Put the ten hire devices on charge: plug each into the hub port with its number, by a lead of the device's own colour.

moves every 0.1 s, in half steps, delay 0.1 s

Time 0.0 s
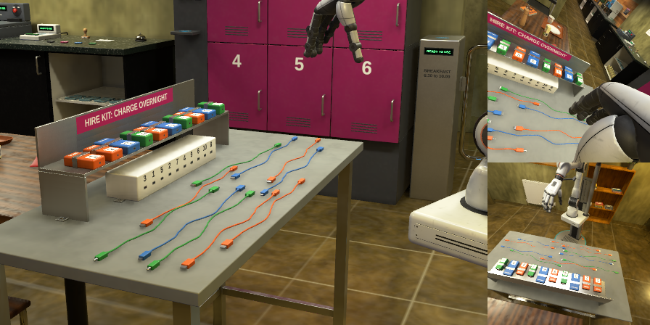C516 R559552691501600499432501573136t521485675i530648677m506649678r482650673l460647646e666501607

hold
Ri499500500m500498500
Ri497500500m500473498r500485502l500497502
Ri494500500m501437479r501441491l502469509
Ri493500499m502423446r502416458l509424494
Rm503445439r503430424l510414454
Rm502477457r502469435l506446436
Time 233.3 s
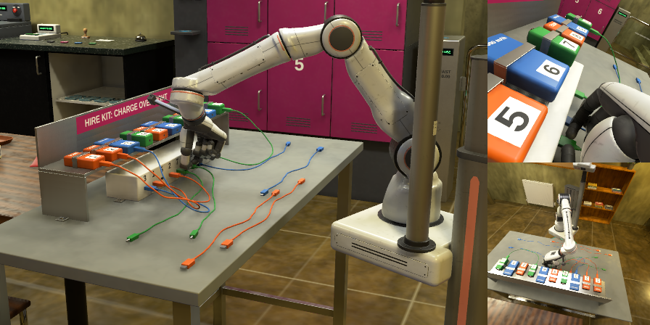C516 R463638717482598508545501589001t524551654i528582657m509564589r486561579l469559572e561539672

Rt499497500i495502500
Rt500497500i498502500
R504500499t500497500i499503500
R517500496500496497500t500496500i499505500
R529500489500492497500t500498500
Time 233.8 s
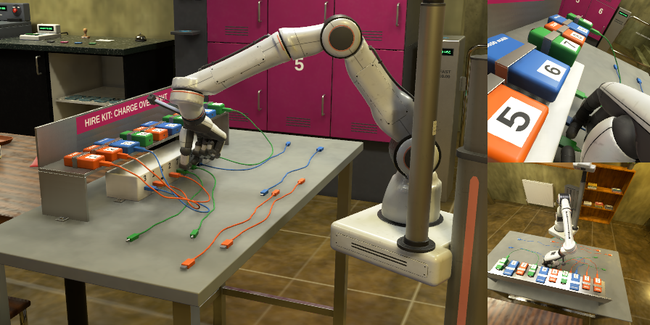C516 R463638717482598508544501590005t523548654i526584657m509564589r486561579l469559572e561538672

R531502488500492497500i499504500
R526504492500496497500
R515502494t501500500m500498507r500497504l501498505
R509502496500498500500i500499500m500499508r501496506l500498504
R506502498m500500508r500499507l500497508
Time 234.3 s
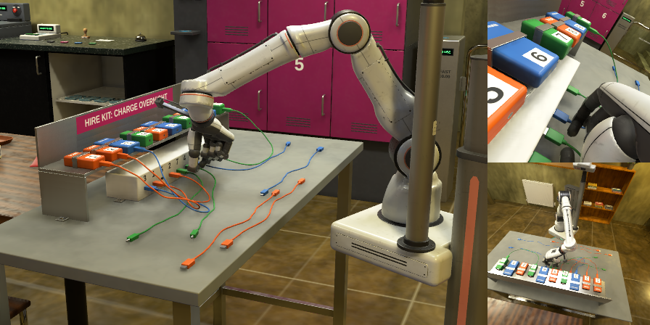C516 R469639714484598508540499592009t523545654i525589657m509563590r486560580l469559573e566535671

Rm500500509r500499504l500499505
Rm500500503r499500503l501500504
Rm500500503r500500503l501500502
Rt500502501i500497500m500500504r500499506l501499504
Rt501505501i501495500
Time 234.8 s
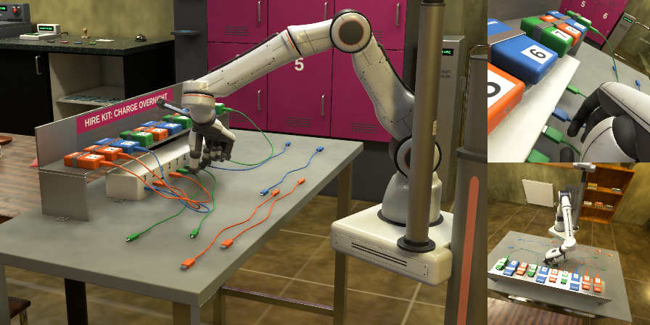C516 R469639714484598508539499592009t524545654i525588657m509563601r486558588l469556581e566535671

R503500500i501495500
Rt500504500i501495500
Rt500503500i501495500
Rt499503500i500495500
Rt500503500i500495500
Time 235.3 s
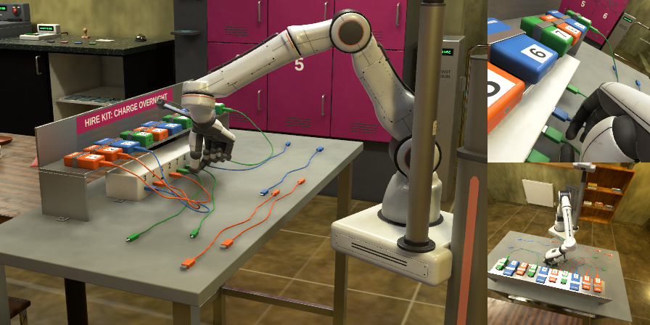C516 R469639714484598508539499592000t524551655i526581657m509562605r486557593l470555584e566535671

R498496501t500504500i500495500
R495494503t500505499i500495499
R495494503t500505499i500498499
R493494505t501504497i501495497
R492494506t503514492i503485491m500500497r500501497l501501497
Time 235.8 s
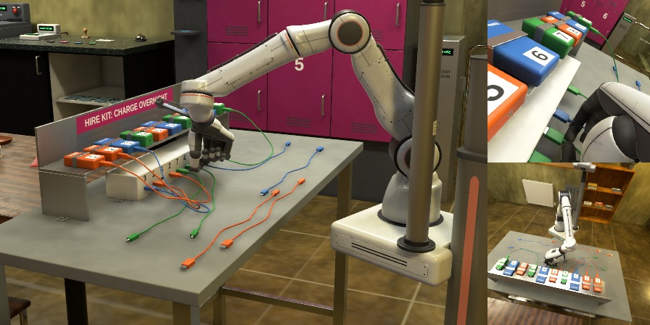C516 R469639715484598507539499592000t523555655i526576658m509562605r486557593l470555584e566536671

R490494507i503486492m500499495r500500496
R487496506t503509495i502489494r500500496l501500496
R485496506t502506497i500492496m500500496r500501496l500500497
Rt502503499i500495498
Rt502503499m500500499r500501500
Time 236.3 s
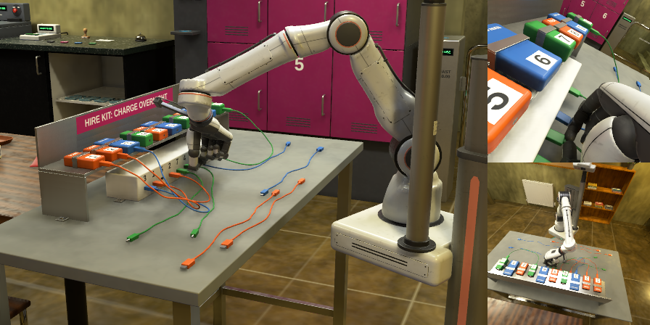C516 R467638716484598507540500592000t523556654i527575657m509561600r486557589l470556581e564536672

hold
Rm499500502l500500501
Ri501495498
R497496502t502501499i500498498m500500502r500499502l501500502
R498496501t502497500i499504499m500500503r499500503l501500502
R498496501t502494500i499508499m500500503l500500502
